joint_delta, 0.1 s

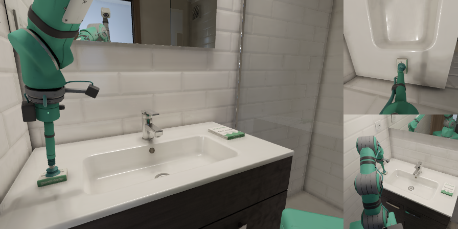R joints 9 21 27 82 -17 40 -68, 692 -120 13, 25 -10 -96, -77 58 -26, 40. Torso joints 460. Camera 264 181 262, 32 -92 -22, -95 -33 -1

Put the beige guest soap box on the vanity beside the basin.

R499472500520500504498500
